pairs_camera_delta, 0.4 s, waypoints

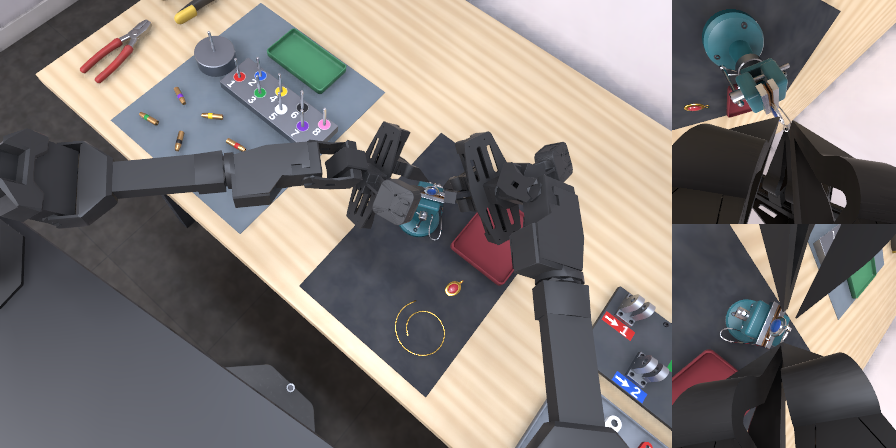R 177 -58 712, -30 -14 94, -38 -89 -25, 0. L 131 -61 713, 81 8 58, 34 -87 -35, 11. Camera 771, 4 -37 -93

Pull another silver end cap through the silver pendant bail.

R: position x=-3 y=+0 z=+0 rotation rx=+0.1 ry=+0.6 rz=+0.4 | L: position x=+0 y=+0 z=+0 rotation rx=-0.1 ry=-0.8 rz=-0.1 grip=-1
